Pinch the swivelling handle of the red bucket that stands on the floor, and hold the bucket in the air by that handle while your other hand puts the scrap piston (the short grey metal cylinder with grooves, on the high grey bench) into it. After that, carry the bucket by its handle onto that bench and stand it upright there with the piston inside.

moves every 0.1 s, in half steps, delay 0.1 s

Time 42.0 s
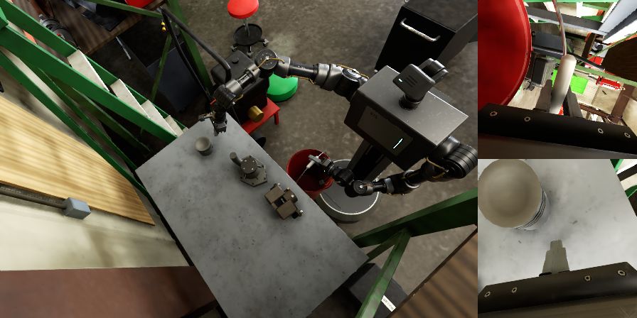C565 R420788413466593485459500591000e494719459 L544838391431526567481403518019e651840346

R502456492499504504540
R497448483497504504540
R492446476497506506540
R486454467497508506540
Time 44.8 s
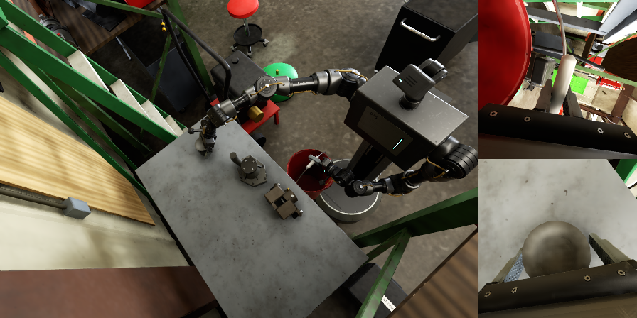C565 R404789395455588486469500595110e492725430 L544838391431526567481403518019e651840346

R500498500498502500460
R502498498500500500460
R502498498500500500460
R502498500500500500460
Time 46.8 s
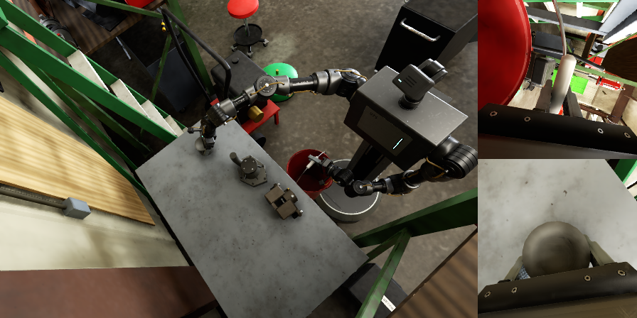C565 R404787395456588485469500595083e492725431 L544838391431526567481403517019e651840346

R544452513489490494500
R560456518483486491500
R577468521474478487500
R593480524469472484500
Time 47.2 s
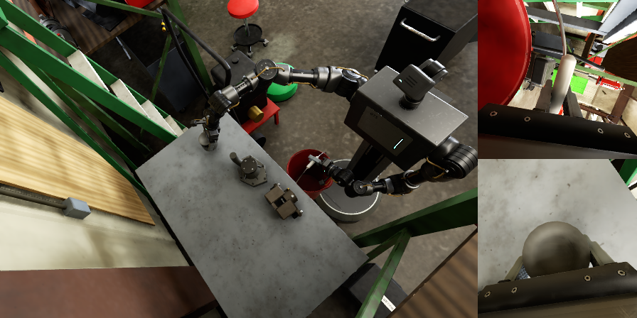C565 R416779398463588470460514591083e494719453 L544838391431525568481403517019e651840346

R605486528469470484500
R615486526468468486500
R624486524472468488500
R626488520476468489500
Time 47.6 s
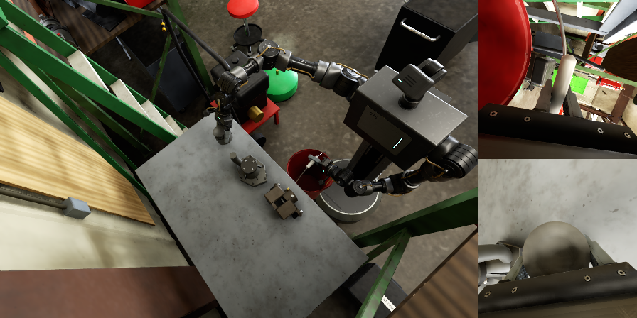C565 R436777403478583448446534577083e498723475 L544838391431526568481403518019e651840346

R627492516482468490500
R626498514487468493500
R626506510493466495500
R625514508495466495500
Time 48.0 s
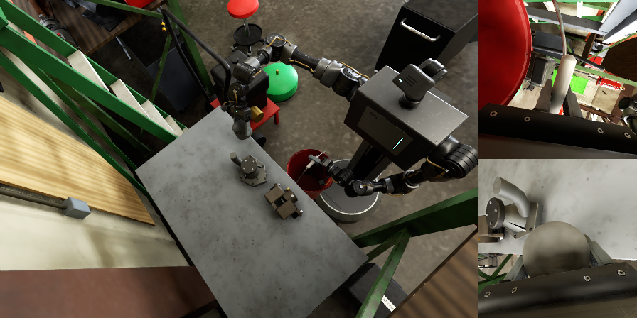C565 R462776406495576436433545559083e506732494 L544838391431526567481403518019e651840346

R619528505499464496500
R616542502504464499500
R606556498508464500500
R599570495508464500500
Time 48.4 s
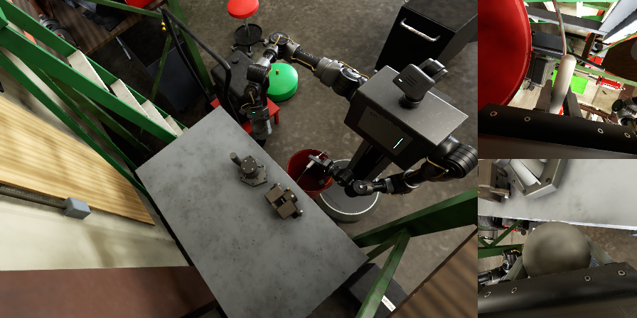C565 R486784407512577437421545541083e511737502 L544838391431526567481403518019e651840346

R589584491508464500500
R579592491510466502500e482506476
R571596489509468504500e475502469 Le500500508
R567598489507470503500e473504462
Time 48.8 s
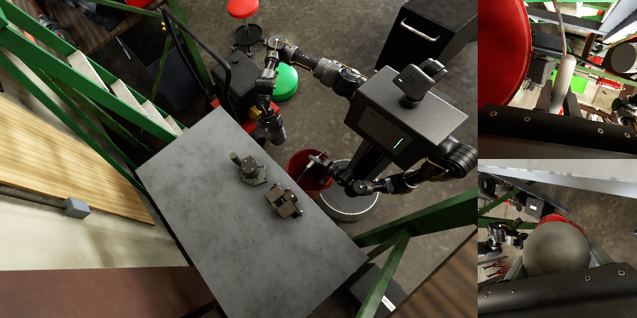C565 R503802404525581448412542523083e509740500 L544838391431526567481403518019e651840346

R565602490506472503500
R561602491504474503500
R559604491503476505500
R559602489501478504500
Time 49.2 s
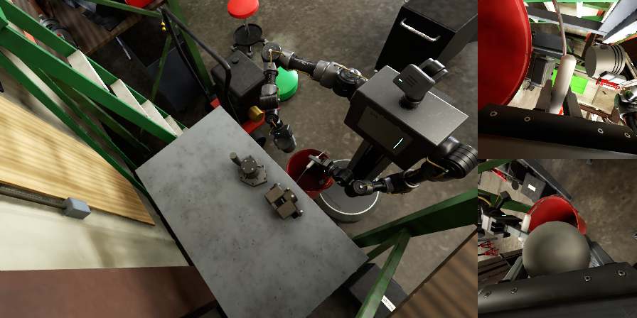C565 R516824402533584456408539507083e503742491 L544838391431526567481403518019e651840347

R561600489497480504500
R559598489495484503500e479550449
R553586490495488505500e484546454
R547572491497490504500
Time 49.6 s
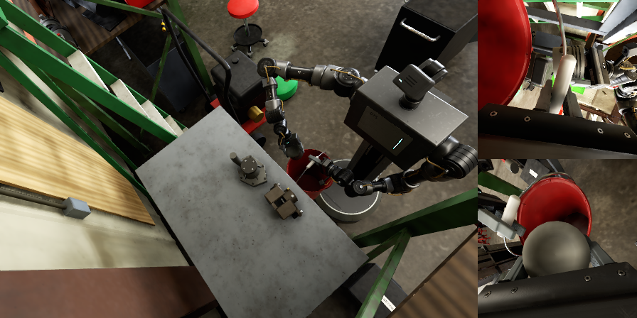C565 R528845399535584460407536494083e497751481 L544838391431526567481403518019e651840347

R536552495498494502500
R523534496498496502500
R511514498
R504502499
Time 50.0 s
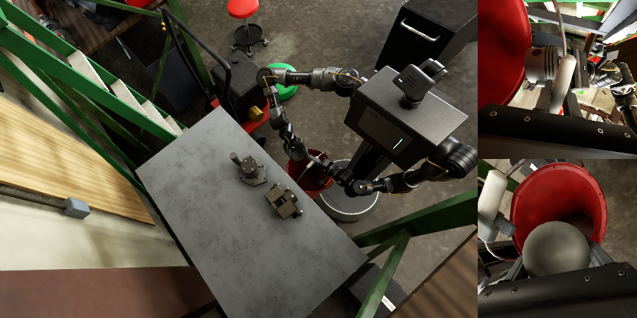C565 R534855397535584460407534489083e496759475 L544838391431526567481403517019e651840347

hold
hold
R509504498500498500500
R515514495
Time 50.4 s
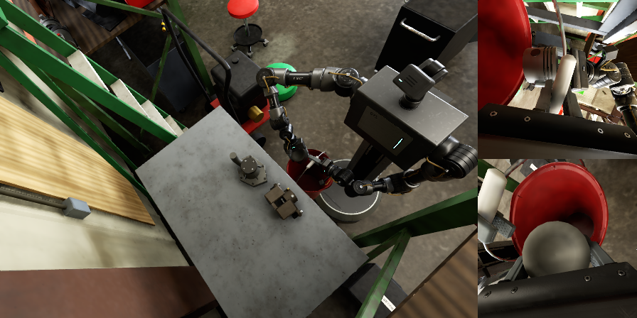C565 R534856397536584460407534489083e496760474 L544838391431526567481403518019e651840347

R527526489498496502500
R536536484496496501500
R547548480496494499500
R551558477497496495500
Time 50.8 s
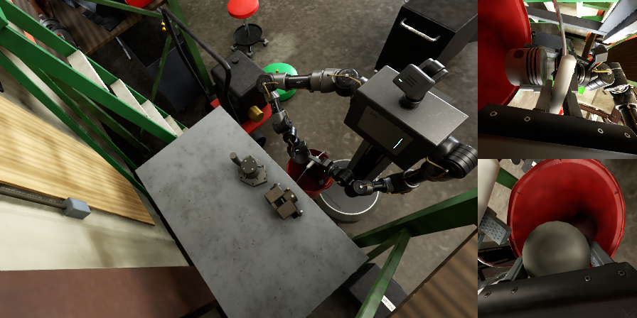C565 R540862395536584459407533486083e495765470 L544838391431526567481403518019e651840347

R550564473497498493500e504560448
R546564472500502490500
R541566467502502490500
R537570466506504491500
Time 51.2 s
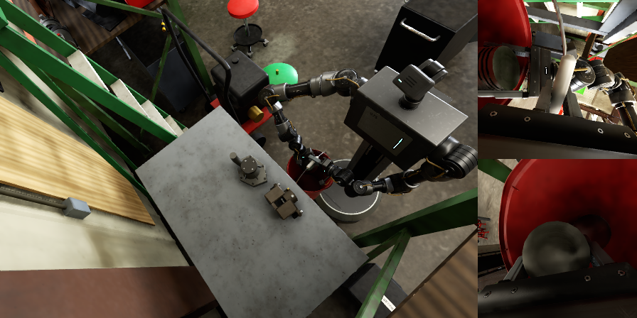C565 R550876389541581459409539485083e496777460 L544838391431526567481403517019e651840347

R527572465507506493500
R520574469511506496500
R513578474514506503500
R506582481516508511500e529548436
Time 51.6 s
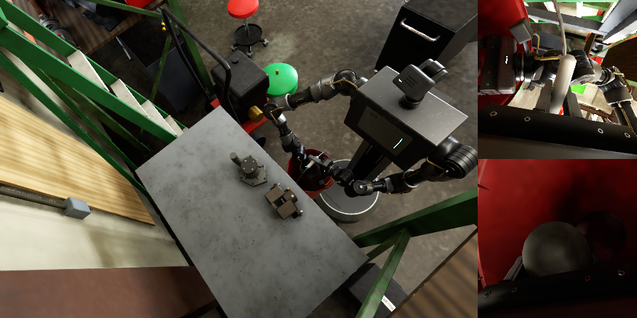C565 R556895381543583464410543492083e501793444 L544838391431526567481403518019e651840347

R498584491519512518500e532546441
R494586501520514522500e535546448
R486586508519514526500e539548457
R480584510519516530500
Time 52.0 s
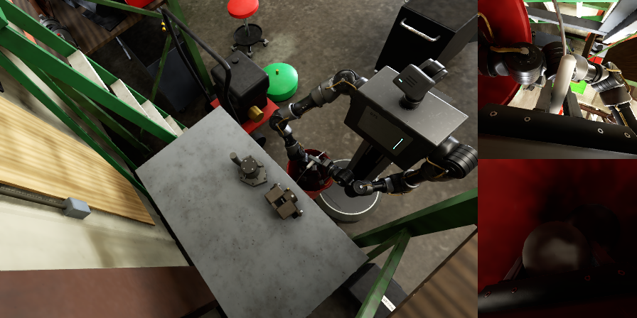C565 R554914380527592473405529505083e509803433 L544838391431526567481403517019e651840347

R475584512518518534500
R473582511518518534500
R474578509516518534500
R477574506512518533500
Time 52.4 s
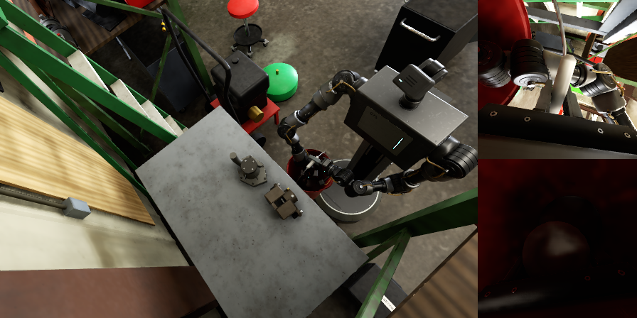C565 R549930382505598482402508519083e517812427 L544838391431526567481403518019e651840347

R480566506509516528500
R483558505508514524500
R483548503504512519500
R488544500501510516500
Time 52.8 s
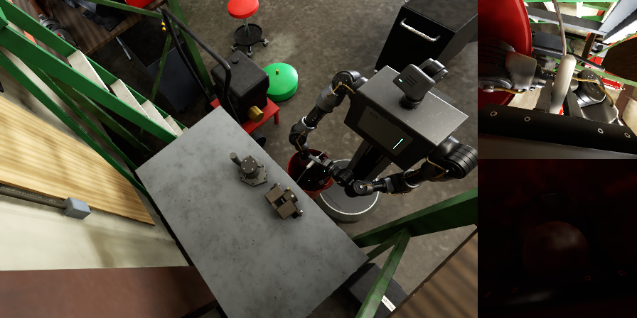C565 R545944383484598490405488529083e531822420 L544838391431526567481403518019e651840347

R490534500500508512500
R496524501498508508500
R496514499499506506500
R498508500
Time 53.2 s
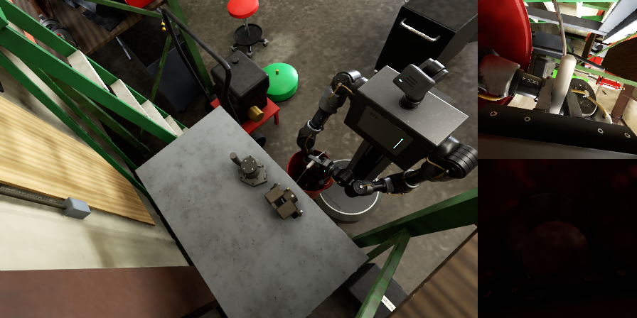C565 R543952383476597491409480536083e544828417 L544838391431526567481403518019e651840347

hold
hold
hold
R498500502500500502523
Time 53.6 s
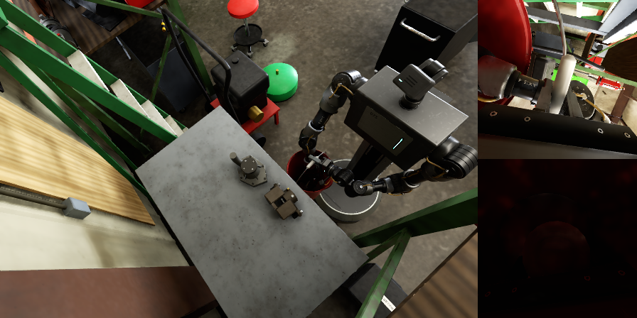C565 R543953383475597491409480536083e545829417 L544838391431526567481403517019e651840347

hold
hold
hold
R502500500
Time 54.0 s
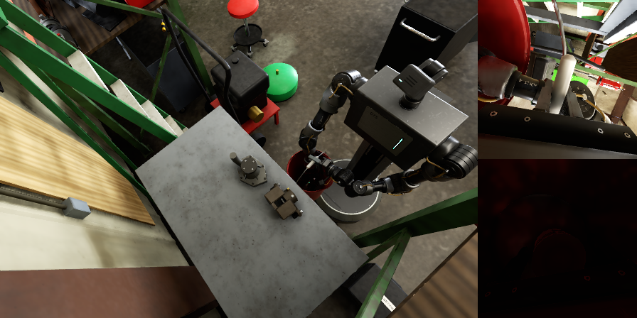C565 R543953383475596491409480536106e545829417 L544839391431526568481403517019e651840347

hold
R502496500500500498500
R504490499499498494500
R506478499500494492500
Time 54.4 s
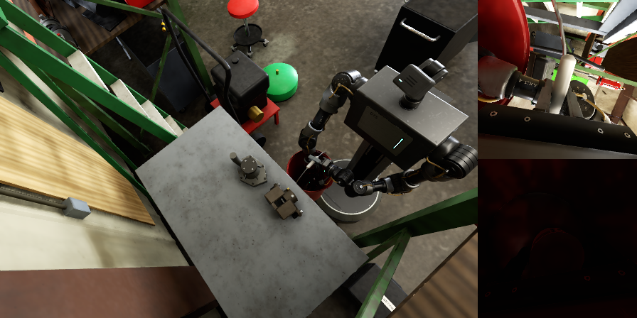C565 R543952383477597490408481535106e543828417 L544838391431526567481403518019e651840347

R512466500498490487500
R514452501498486481497
R518438499496482477500
R523424498495480473500
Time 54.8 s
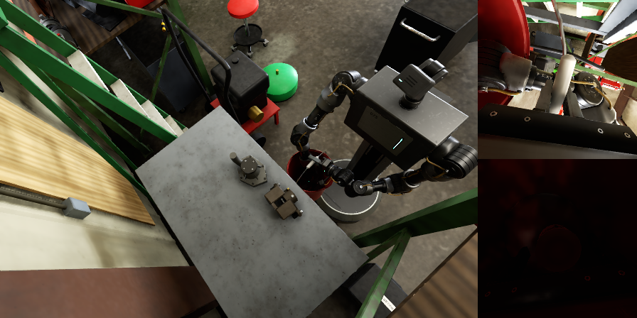C565 R546944383487598488404491528104e534824420 L544838391431526567481403517019e651840347

R527416499492480468484
R529406495489478463468
R532396494486478459500
R531390496484478458481e432430536
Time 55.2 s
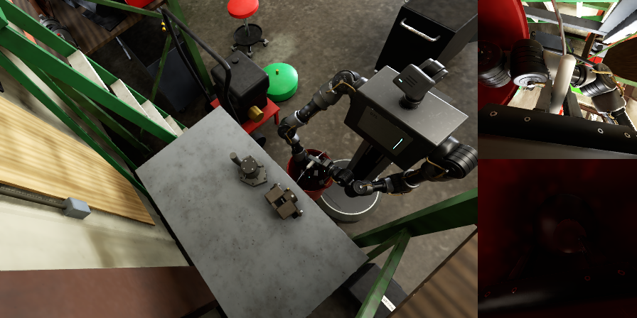C565 R551926382512597481402515513071e517812427 L544838391431525568481403517019e651840347

R527388499481478460500
R522388504483480464489
R514388511484484466500
R506388520485486473500
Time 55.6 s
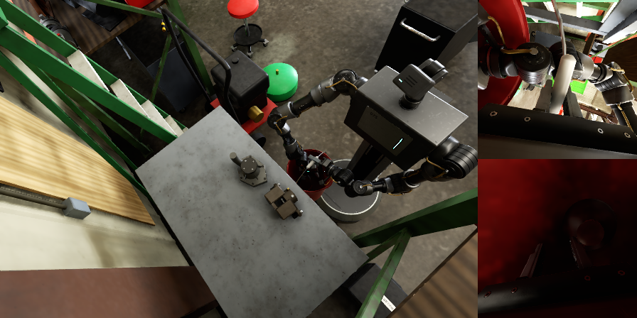C565 R556899383543586472410543494045e502794439 L544838391431525568481403517019e651840347

R496392530486488479500
R488398539489492486500
R479402543492496490500e474426570
R470404547493498493500
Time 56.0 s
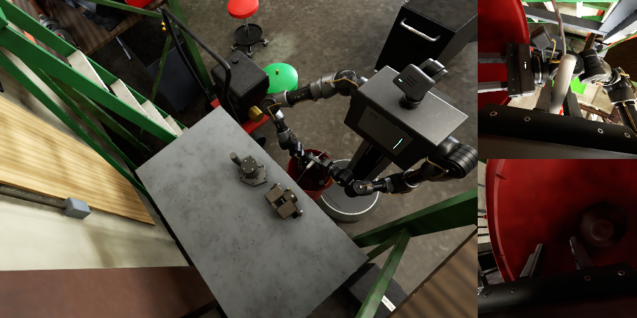C565 R555880389553579468415551485045e497784450 L544838391431526568481403517019e651840347

R465406546494502491500
R463408544495510483500
R464408538495516473500
R466408526495522460500
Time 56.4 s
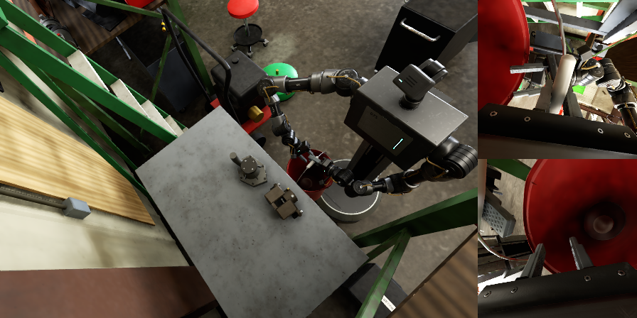C565 R547860399558572462420558486045e495769467 L544838391431525568481403517019e651840347

R473412513495526450500
R476420497497528442500
R479432482498530438500
R482448466498528438500
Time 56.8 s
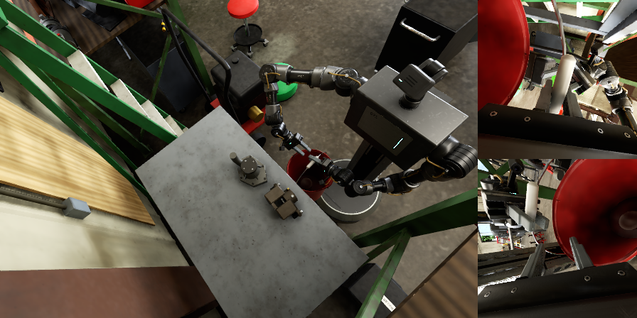C565 R542843400571547448443582497045e500763483 L544838391431526567481403517019e651840347

R484464454500528439500e504542489
R492478447500524445500
R500490445500518455500
R513496445500514467500
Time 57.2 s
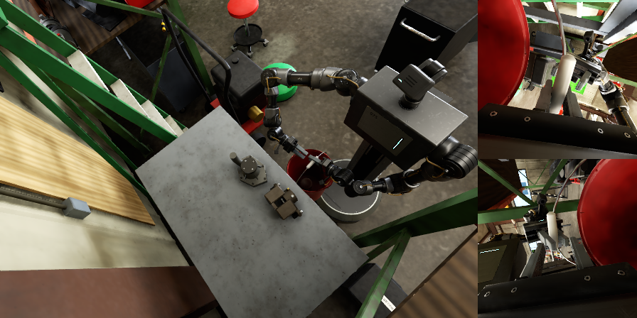C565 R539836391574517435481598504045e501770482 L544838391431526567481403517019e651840347

R522500451500510480500
R529504457500506490500
R534504462
R535504468
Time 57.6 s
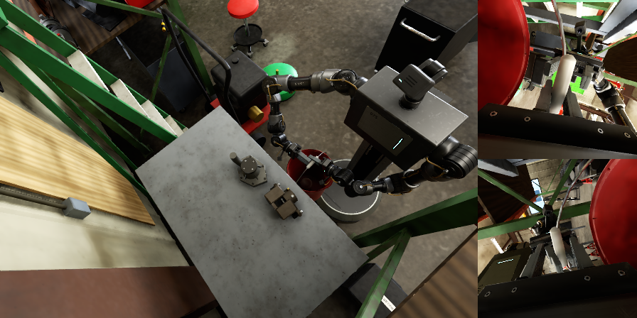C565 R544836381572507431494600504045e502779477 L544838391431526567481403518019e651840347

R532502472
R525502478
R517502485
R510500492500500500460
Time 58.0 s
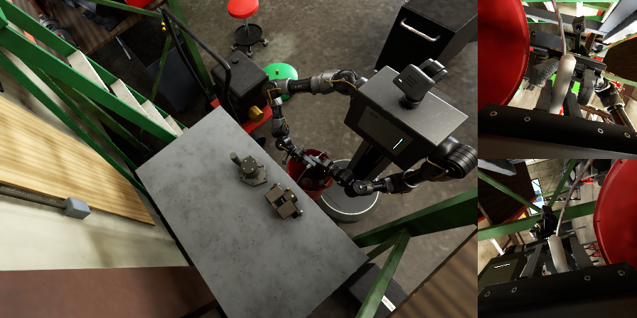C565 R550837375572507430495600504045e502783472 L544838391431526567481403517019e651840347

R505498497500500500460
R502498500500500500460
hold
R502500500500500500469
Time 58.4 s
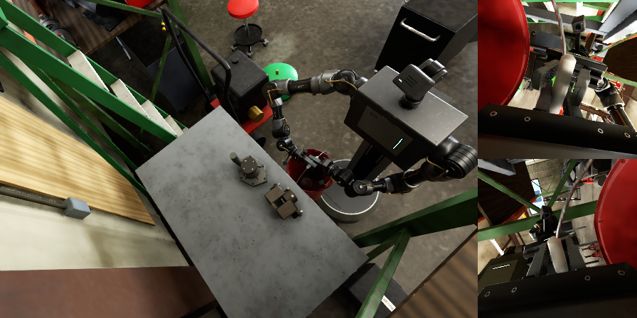C565 R550837375572507430495600504024e502783472 L544838391431526567481403517019e651840347

hold
hold
hold
hold
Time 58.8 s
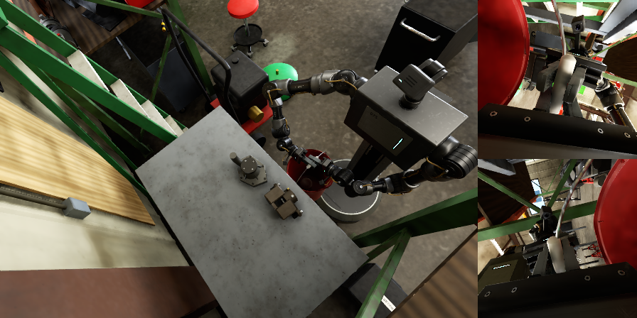C565 R550837375572507430495600504019e502783472 L544838391431526567481403517019e651840347

hold
hold
hold
hold
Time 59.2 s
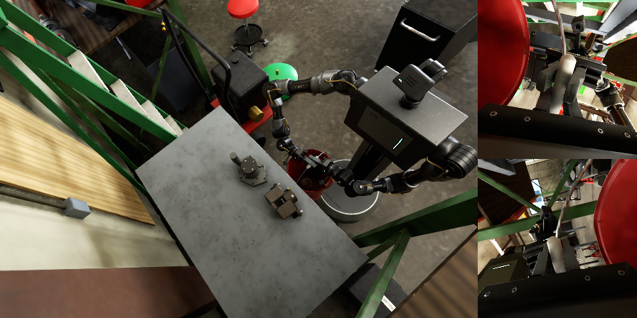C565 R550837375572507430495600504019e502783472 L544838391431526567481403517019e651840347

R502498500
hold
hold
L502498500500500500526
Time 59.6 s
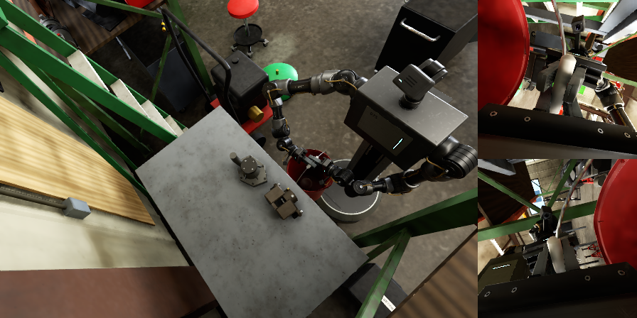C565 R550837375572507430495600504019e502783472 L544838391431526567481403517019e651840347

hold
hold
L502500498
hold
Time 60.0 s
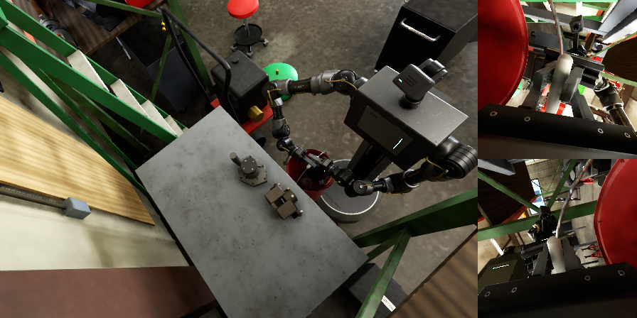C565 R550837375571507430494600504019e502783472 L544838391431525567481403517045e651840347

hold
L505500497
L509498494
L517494485
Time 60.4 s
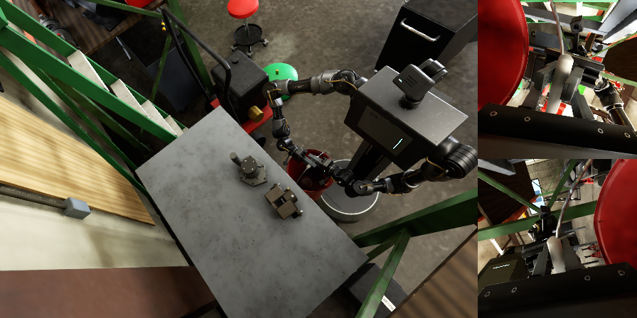C565 R550837375572507430494600504019e502783472 L545838391431526567481403518045e651840347

L527490477
R502494498 L533486466500498502500
R502488498 L537478454
R500476500 L531468443499494506500
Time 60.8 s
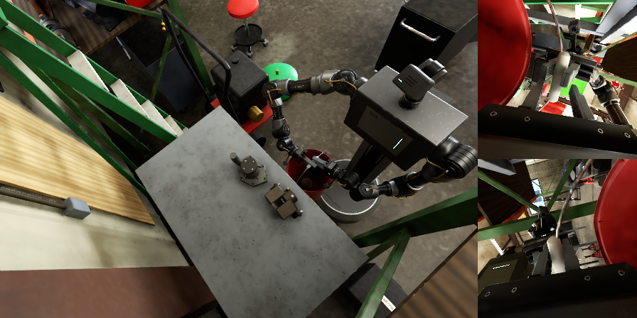C565 R550837375572507430494600504019e502783472 L550836385430525567482403518045e655841343

R498462502 L520458430500490510500
R496440501500500498500 L505448420499484516500e521500478
R496422501498500498500 L489442410498478520500
R493404503e493448527 L477440406498474522500
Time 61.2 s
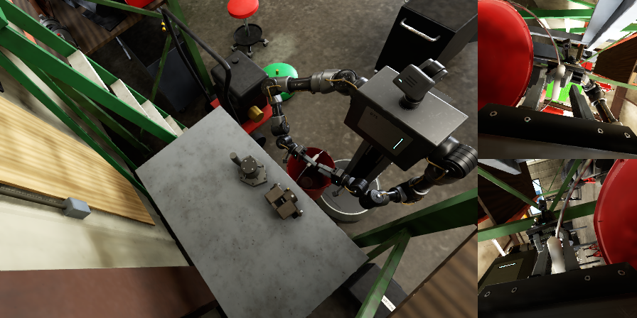C565 R550827375571507430495600505019e501779475 L553826369422520560488402517045e661841335

R493392505 L472440405498472522500
R493382503498500498500 L471444407498472522500
R493382503 L475454418498474520500
R493382505 L478464433499478518500
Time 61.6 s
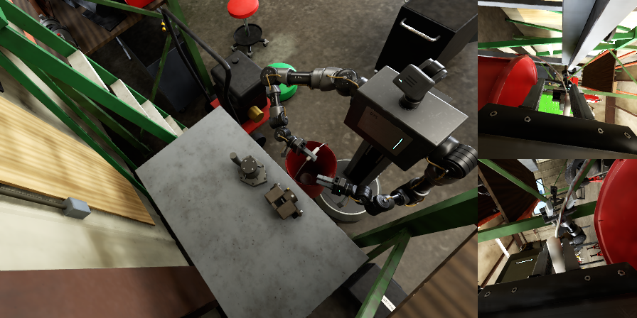C565 R548805375571505430497600504019e501768482 L547814350410508543500402518045e661841333

R493382507498502500500 L484474448499484514500
R493380507 L488484459500488512500
R495380505498502500500e510454531 L494494470500490510500
R493380505498504500500e511454527 L496500479500492508500
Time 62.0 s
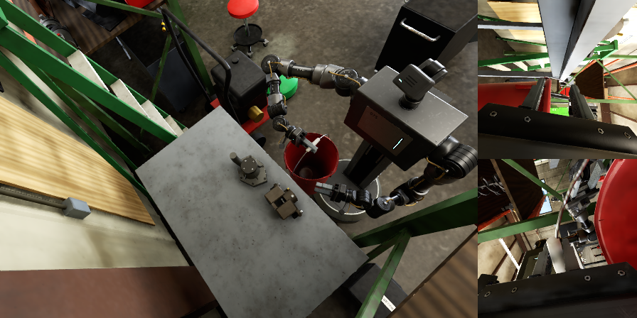C565 R546778377571505429497600504019e503756491 L543810339405498533509402519045e660841335

R491380504500506502500e513456527 L499502485501496506500
R489380506500506502500e513462525 L500506488499498506500
R487380506500508500500e514466523 L500506492499498504500
R487382506498508500500e512468521 L499506494499498504500
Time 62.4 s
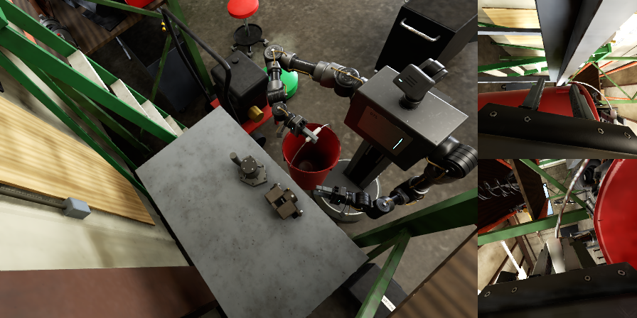C565 R544756378568506427496600505019e505749495 L543811336405494531512403519045e660841336

R486380508498510502500 L501506496501498504500
R484382507500510502500 L503506496
R484380507500512500500 L503504496500500502500
R484382507500512500500 L501504496500500502500
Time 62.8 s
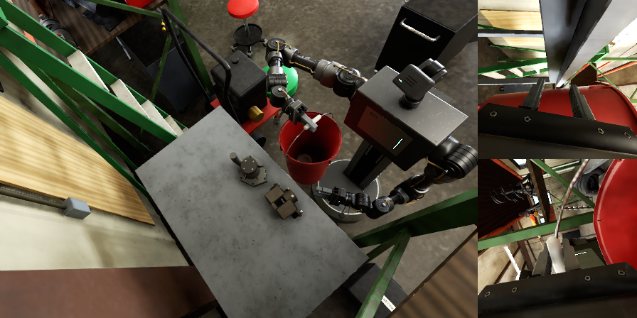C565 R540732380562507422496600505019e508743499 L542812335405492530514403519045e661841338

R482382507498514500500
R480382506498514500500
R476382508498514500500 L502500500500500502500
R476382510498516500500e496460487
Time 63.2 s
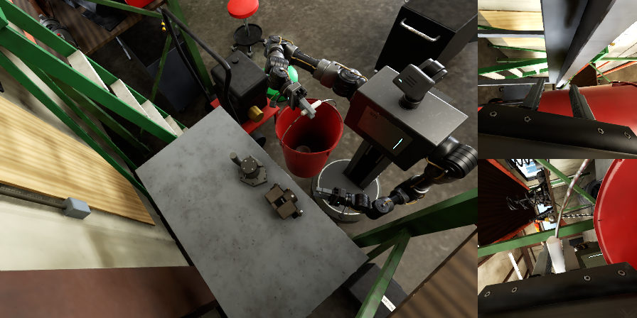C565 R536707381554507416497600506019e508737498 L542812335405491530515403519045e661841337

R474380509498518500500e497454485
R474380509496518499500e499450484
R472382509496518499500
R468384508496520499500
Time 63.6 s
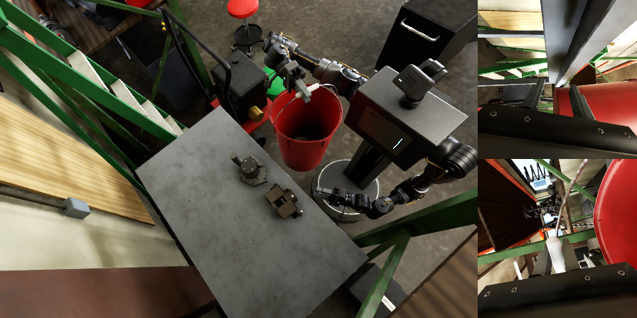C565 R530683384544506410498600505019e507728495 L542812335405491530515403519045e662841338

R464384509496520499500
R460386508496522499500
R456388508496522499500
R452390507496524499500
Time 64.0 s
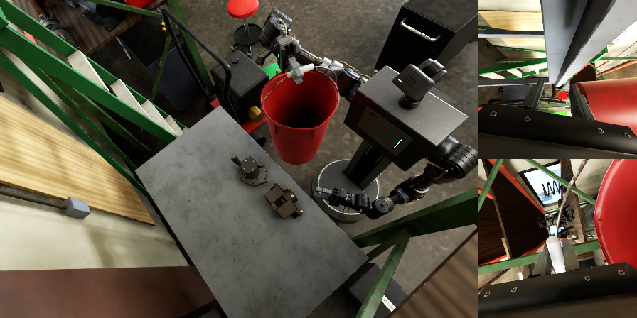C565 R522660386530504405499600504019e507715489 L542812335405491530515403519045e661841338

R444392507496526499500e529422477
R436398506494528499500
R426406506494530499500
R414418504496532499500
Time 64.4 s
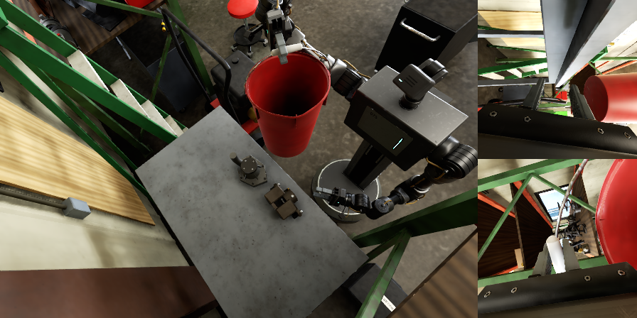C565 R509638388513501401499600501019e513698483 L542812335405491530516403519045e662841338

R404428502496534499500
R396440502496536499500
R391454505496538499500
R388468511498538500500
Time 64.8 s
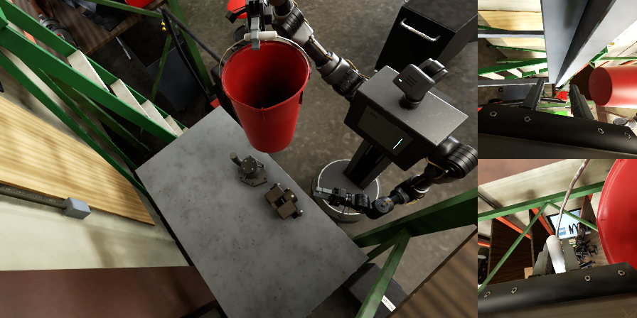C565 R489625389489499401500600499019e521684476 L542812335405491530515403519045e662841338

R389478515500538500500
R390488521500538500500
R391498528498538500500
R390508534498536500500
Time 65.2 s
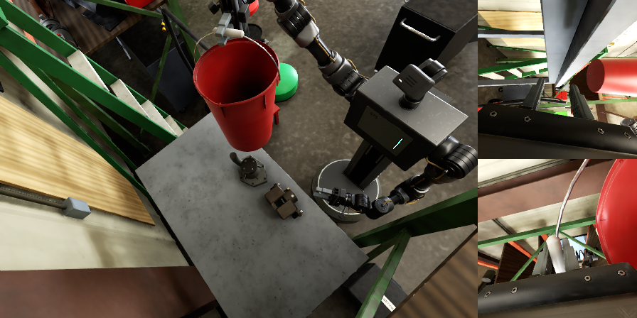C565 R466621394464499407499600499019e526676468 L542812335405491530515403519045e662841338

R388518540500534500500
R390528540500530500500
R395540539500526500500
R399552536500524498500
